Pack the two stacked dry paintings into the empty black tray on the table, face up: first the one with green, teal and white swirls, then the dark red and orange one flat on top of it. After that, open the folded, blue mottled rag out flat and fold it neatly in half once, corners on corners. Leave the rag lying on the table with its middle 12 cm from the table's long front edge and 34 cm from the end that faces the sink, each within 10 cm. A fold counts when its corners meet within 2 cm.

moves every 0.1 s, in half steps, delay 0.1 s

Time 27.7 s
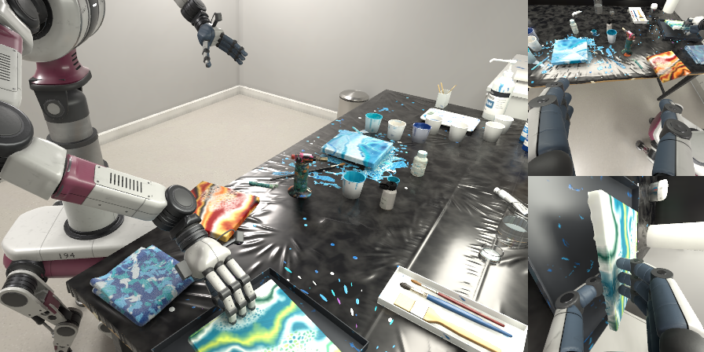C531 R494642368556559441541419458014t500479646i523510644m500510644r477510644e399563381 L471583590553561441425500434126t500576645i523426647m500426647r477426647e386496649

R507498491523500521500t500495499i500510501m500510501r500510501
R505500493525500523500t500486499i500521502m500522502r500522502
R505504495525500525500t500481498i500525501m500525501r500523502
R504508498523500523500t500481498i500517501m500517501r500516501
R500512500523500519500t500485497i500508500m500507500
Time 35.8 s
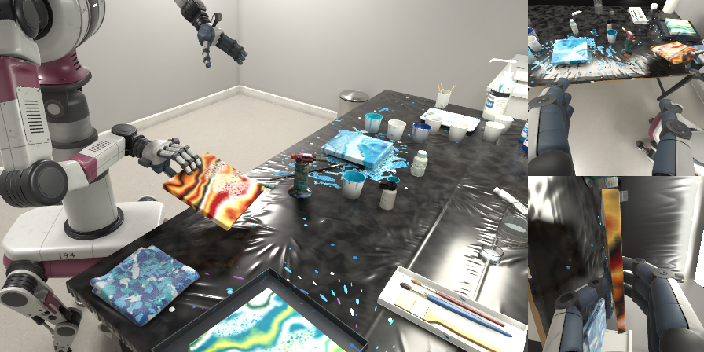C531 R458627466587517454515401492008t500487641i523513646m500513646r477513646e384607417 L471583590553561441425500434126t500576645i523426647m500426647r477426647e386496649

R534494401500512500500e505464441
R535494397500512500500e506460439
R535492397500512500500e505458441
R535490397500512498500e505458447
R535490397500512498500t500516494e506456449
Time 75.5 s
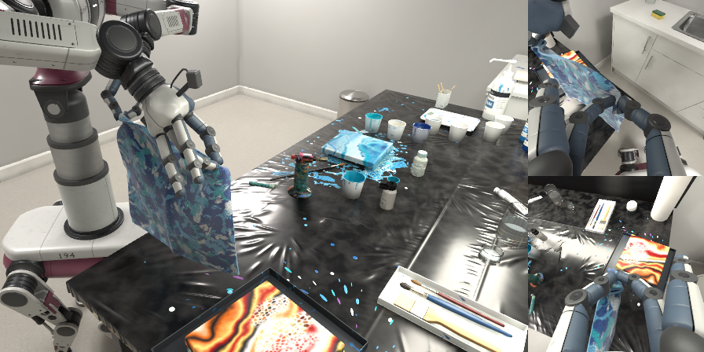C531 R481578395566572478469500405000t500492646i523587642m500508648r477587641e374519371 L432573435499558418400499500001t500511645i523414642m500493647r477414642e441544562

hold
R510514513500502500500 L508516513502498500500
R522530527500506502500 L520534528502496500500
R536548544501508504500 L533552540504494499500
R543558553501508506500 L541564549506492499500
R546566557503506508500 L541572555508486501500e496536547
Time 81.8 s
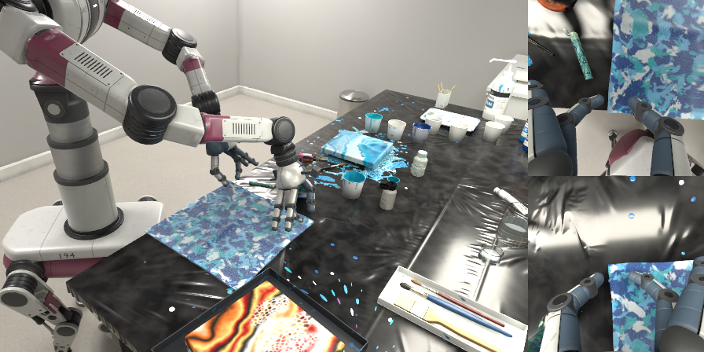C531 R534651456536590475438503422035t500473645i523603629m500525646r477603629e443576440 L481652499531591472438497421035t500527645i523399631m500475646r477398629e432573584

R500516500 L500516500
hold
hold
Rm500500501
Rt500504500m500497501 Lt500496500i500498498m500504500
R498504498m500496501 L500500498t500495500
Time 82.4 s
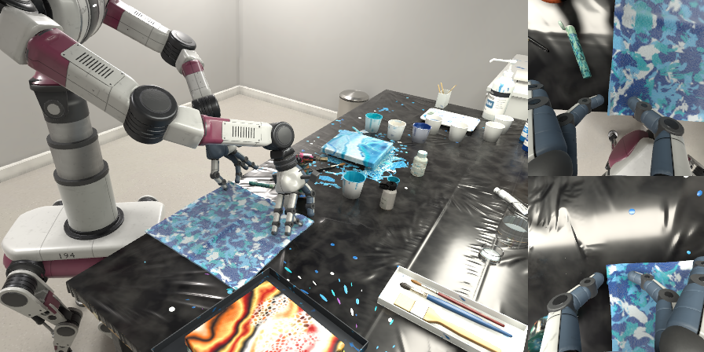C531 R534653456536590474438503422034t500473645i523603629m500525646r477603629e443576441 L481653499531591472438497421034t500526645i523399631m500475646r477398629e432574583

R498504496t500504500 L498500496t500495500m500504500
R497504494t500504500m500495500 L497502494t500495500m500504500
R495504495t500504500m500495500 L497502494t500495500m500504500
R495504495t500504500 L497500494t500495500m500504500
R495504495t500504500m500496500 L495500495t500495500m500504500
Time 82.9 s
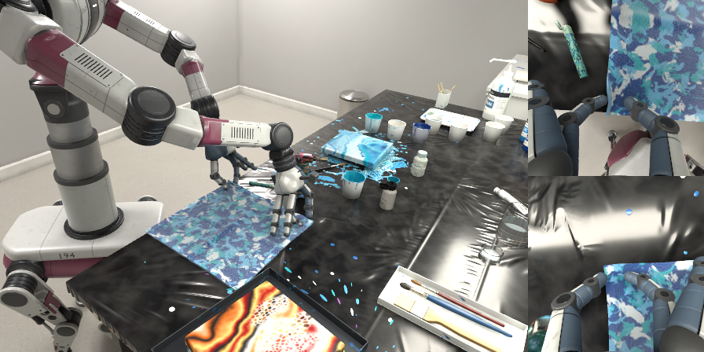C531 R533653455536590474438503422021t500479645i523603629m500518646r477603629e442577439 L480653497531591472438497421021t500520645i523400631m500481646r477398629e432574583

R495504495t500504500m500496500 L497502494t500495500m500504500
R495502495t500504501m500497501 L497502494t500495500m500504500
R495502495t500504500m500497501 L497500494t500495500m500504500
R495502495t500505500m500497501 L495500495t500495500m500505500
R495502495t500505500m500497501 L495502495t500495500m500505500
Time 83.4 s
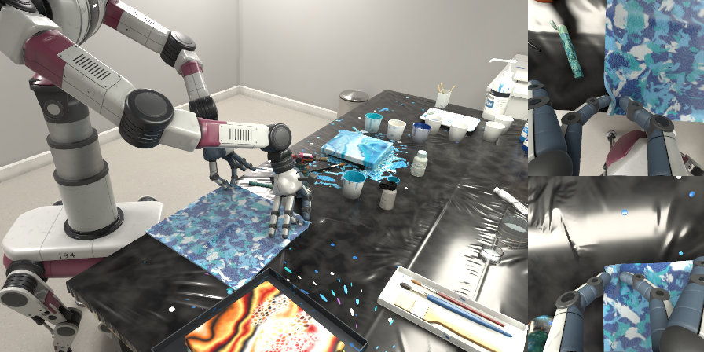C531 R532653453537590475438503422010t500484645i523603629m500512646r477603629e442577436 L479653496531591472438497421009t500513645i523400631m500486647r477398629e432574582

R495504495t500505500m500496501 L497502494t500495500m500505500
R498504496500500502500t500505500m500496501 Lt500496500m500505500
Rt500505500m500496501 Lt500496500m500506500
Rt500506499m500495500 L500502500t500495500m500506499
R500502498t500507499m500499500 L500500500m500507499e496506501
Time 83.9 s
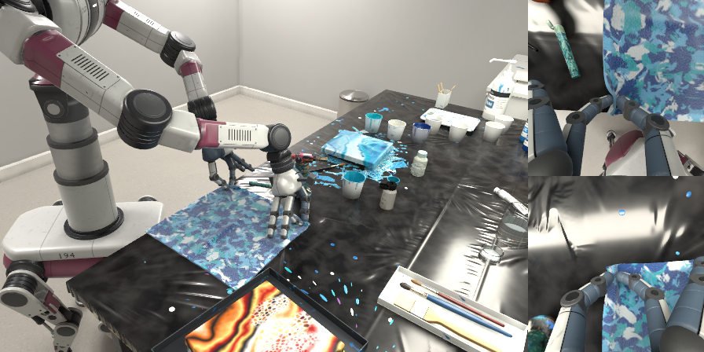C531 R532653453536590475438503422003t500488646i523603629m500508647r477603629e441577436 L478653495532591472438497422002t500509646i523400631m500489648r477398629e432575581

R495492493t500513494i500498502m500483492r500498501 L495490495t500494497i500498498m500511495
R490482485t500523488i500494505m500469481r500496504e488502471 L490480487t500483491i500501500m500528485r500505504
R486470482t500530481m500458469r500494505 L488470481t500473484i500503503m500541473r500506505
R486466482i500494505r500494505 L485466480t500471481i500505504m500544468r500506505
R488472485i500494505r500494505 L488472483i500505504r500506505
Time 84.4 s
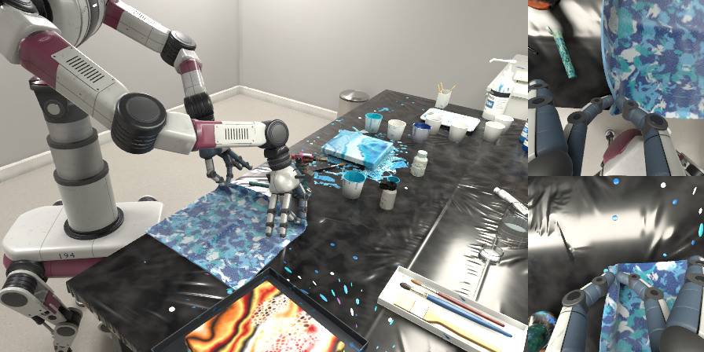C531 R529647449536590475438503422000t500490646i523597634m500508647r477597634e439577428 L476648492532591472438497421000t500508645i523404635m500491647r477402633e433573581

R490480487i500494505r500494505 L491480489i500506504m500543469r500506505
R495488493i500493505r500493505 L495488495t500472482i500505504r500507505
Lr500507504
Li500504503r500506504
Ri500497502r500497502 Li500503502r500507504
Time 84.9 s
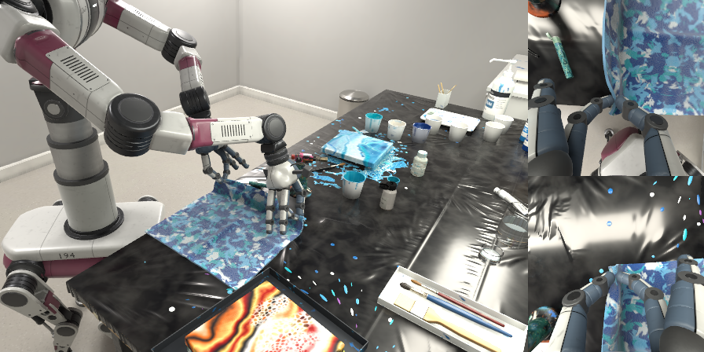C531 R528644448536590475438503422000t500490645i523589640m500508646r477589640e438576425 L475645490531591472438497421000t500508645i523410640m500491647r477412640e433572580

Ri500497502r500497502 L500500498i500501501r500507504
R500500500i500497502r500497502 Lr500505503
L500500500r500504502
hold
Le488520502
